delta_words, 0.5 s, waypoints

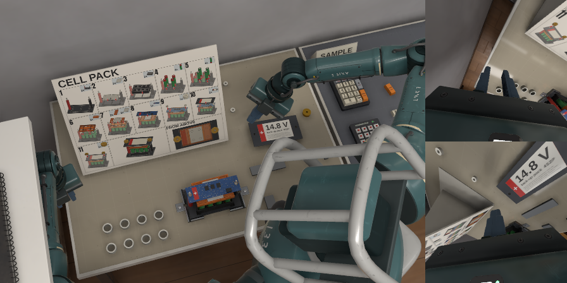R 129 1247 684, -42 90 -11, 83 33 -45, 0. L -347 1226 438, 0 100 -1, 86 0 50, 26. Base. Camera 2144, 1 90 44, 100 -2 0

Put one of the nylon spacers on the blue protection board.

R left 41 down 24 away 51 tipnear 18 cw 28 tipleft 4 L right 0
